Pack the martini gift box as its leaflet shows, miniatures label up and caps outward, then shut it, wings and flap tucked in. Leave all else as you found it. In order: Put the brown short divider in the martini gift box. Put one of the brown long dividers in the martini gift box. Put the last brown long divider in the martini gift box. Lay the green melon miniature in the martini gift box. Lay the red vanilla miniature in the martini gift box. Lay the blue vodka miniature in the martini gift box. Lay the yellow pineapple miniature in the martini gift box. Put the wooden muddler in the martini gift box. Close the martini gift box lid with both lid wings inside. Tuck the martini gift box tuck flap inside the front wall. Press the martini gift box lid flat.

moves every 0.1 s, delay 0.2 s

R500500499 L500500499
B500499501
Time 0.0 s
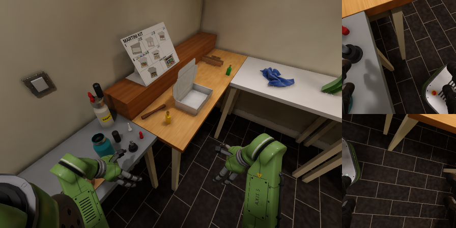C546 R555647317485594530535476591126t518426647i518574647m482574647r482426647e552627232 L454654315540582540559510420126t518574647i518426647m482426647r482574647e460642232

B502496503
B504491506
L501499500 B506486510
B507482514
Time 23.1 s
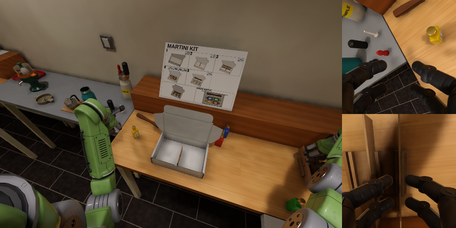C546 R664658326500600500407500536015t518484646i518516646m482516646r482484646e605597276 L429635363489582556554553434033t518525647i518475647m482475647r482525646e447637273

R498499499
hold
hold
R499504499500501500500
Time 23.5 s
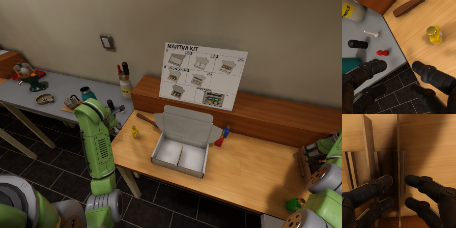C546 R664658326500600501407500536015t518484646i518516646m482516646r482484646e605598276 L429635363489582556554553434033t518525647i518475647m482475647r482525646e447637273

R498510499
R498517499
R499520499
R500517499
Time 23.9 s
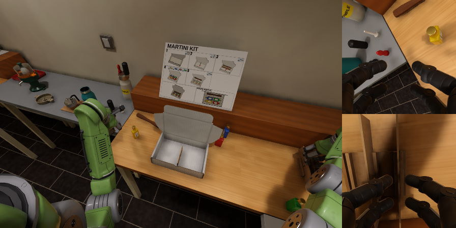C546 R663661326500600500407500537015t518484646i518516646m482516646r482484646e605599276 L429635363489582556554553434033t518525647i518475647m482475647r482525646e447637273

R499511499
R499505499
hold
hold
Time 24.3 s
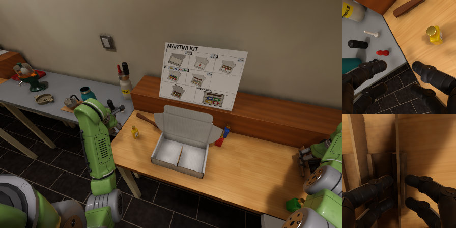C546 R663667326500600500407500537015t518484646i518516646m482516646r482484646e605601276 L429635363489582556554553434033t518525647i518475647m482475647r482525646e447637273

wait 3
Rt500504500i500495500m500495500r500505500
hold
hold
Rt500504500i500495500m500495500r500505500
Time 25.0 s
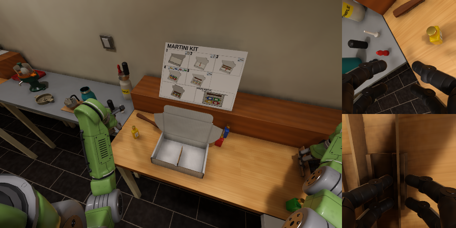C546 R664669326500600500407500537015t518484646i518516646m482516646r482484646e605602276 L429635363489582556554553434033t518525647i518475647m482475647r482525646e447637273

Rt500504500i500495500m500495500r500505500
Ri500495500m500495500r500505500
Rt500504500i500495500m500495500r500505500
Rt500502499i500496498m500496498r500504498
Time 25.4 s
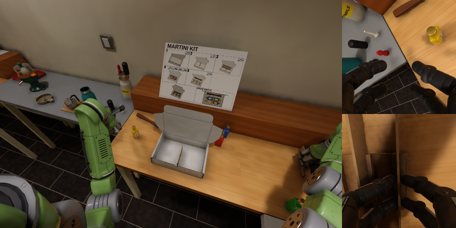C546 R664669326500600500407500537003t518490646i518509647m482510647r482491647e605602276 L429635363489582556554553434033t518525647i518475647m482475647r482525646e447637273

Rt500508496i500487493m500487493r500513493
Rt500514493i500479488m500478488r500522488
R499492499t500516492i500477487m500476487r500524486
R499479499t500515492m500477487
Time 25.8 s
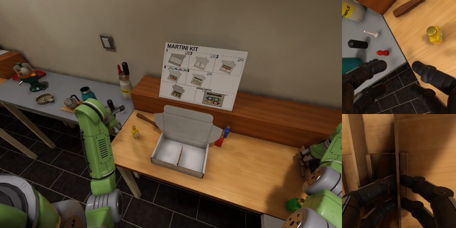C546 R664669326500600500407500537000t518492646i518507646m482508647r482493647e605602276 L429635363489582556554553434033t518525647i518475647m482475647r482525646e447637273

R498465497500502500500r500523487
R497453494500505500500
R493454483499509500500
R486467467499512500500
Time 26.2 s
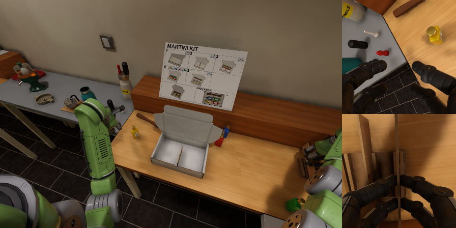C546 R663659326500600501408500539000t518493645i518506646m482507646r482494646e604599275 L429635363489582556554553434033t518525647i518475647m482475647r482525646e447637273

R474483463499514501500e476509474 Le500501501
R460493472500514501500e468512477 Le500502501
R450498488499514501500
R444500501499514501500
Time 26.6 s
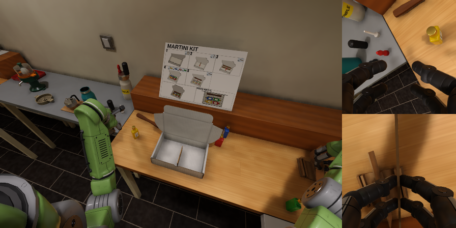C546 R656647314501600501416500555000t518493645i518506646m482507646r482494646e598600268 L429635363488582556554553434033t518525647i518475647m482475647r482525646e447637273

R443500509499514501500
R443501510499514502500e469504494 Le500501501
R444500509499514502500e470503493
R444500508499514501500e472505493
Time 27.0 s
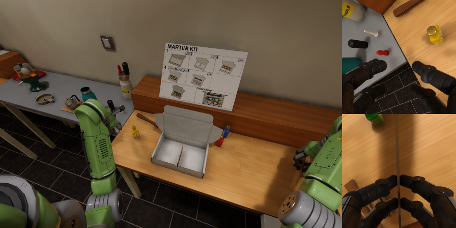C546 R634647315502600501429500570000t518493645i518506646m482507646r482494646e583607261 L429635363489582556554552434033t518525647i518475647m482475647r482525646e447637273

R444500509499514501500e474507494
R443500509500514501500e476506494
R444500510500514501500
R444501509500514501500
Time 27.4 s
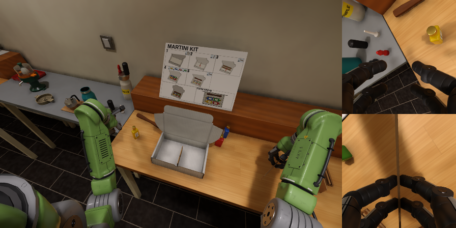C546 R610647319501600500444500583000t518493645i518506646m482507646r482494646e571609258 L429635363489582556554552434033t518525647i518475647m482475647r482525646e447637274

R444501509500514502500
R444501509500514502500
R444500509499514501500
R444500509499514501500
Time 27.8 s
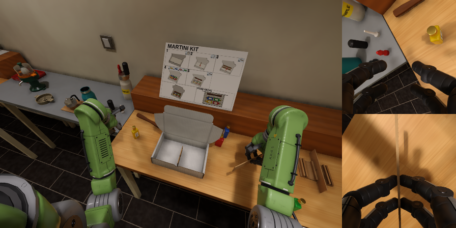C546 R587647323501600501462500593000t518493645i518506646m482507646r482494646e562612255 L429635363489582556554552434033t518525647i518475647m482475647r482525646e447637274

R444500509500514501500
R444500509501514501500
R444500509500514501500
R445499509500514501500
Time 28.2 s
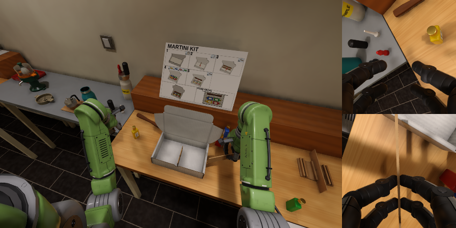C546 R567647326501600500480501598000t518493645i518506646m482507646r482494646e555612255 L429635363489582556554552434033t518525647i518475647m482475647r482525646e447637274

R445499508500514501500
R445499509501514501500
R445500509501514501500
R445500509501514501500e481498516
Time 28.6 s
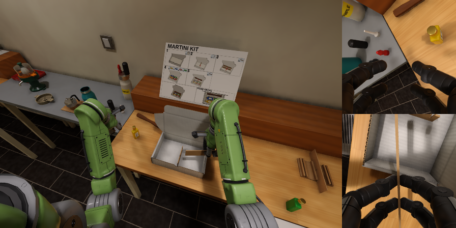C546 R540647331501600499503501600000t518493645i518506646m482507646r482494646e549611259 L429635363489582556554552434033t518525647i518475647m482475647r482525646e447637274

R447505508500514501500e481498515
R452514507501513501500e481506513 Le501498499
R465521505501510501500e486513508
R483522502e494517504 Le500499501
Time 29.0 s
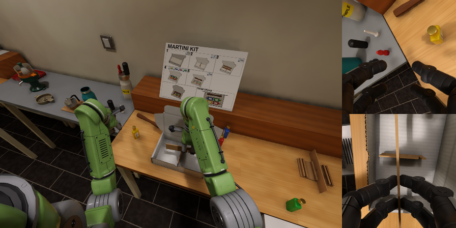C546 R518649335501600499523501597000t518493645i518506646m482507646r482494646e541611265 L429635363489582556554552434033t518525647i518475647m482475647r482525646e448637274

R496518500
R501508500501500501500
hold
hold
